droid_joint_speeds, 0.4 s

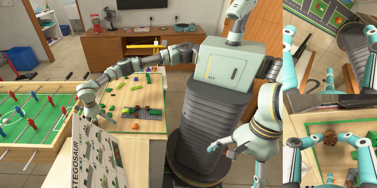R joints 72 55 -70 55 -136 108 -31, 530 -539 29, 0 0 -100, -100 8 0, 92, tips 0 -24 145, 21 13 146, -98 56 127. L joints 111 26 -97 82 -110 117 -74, 529 137 260, 0 0 -100, 0 -100 0, 142, tips 0 82 147, 71 -41 147, -71 -41 147. Torso joints 292. Base. Camera 862 31 708, -64 -45 -62, -54 84 -5

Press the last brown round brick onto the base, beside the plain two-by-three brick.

[0.08, 0.02, -0.03, 0.03, -0.02, 0.09, -0.03, 0.46, 0.000, 0.000, 0.000, 0.000, 0.000, 0.000, 0.000, 0.000, 0.000, 0.00, 0.00, 0.00, 0.00, 0.00, 0.00, 0.00, 0.00, 0.000, 0.000, 0.000, 0.000, 0.000, 0.000, 0.000, 0.000, 0.000, 0.000, 0.000, 0.000, 0.000]
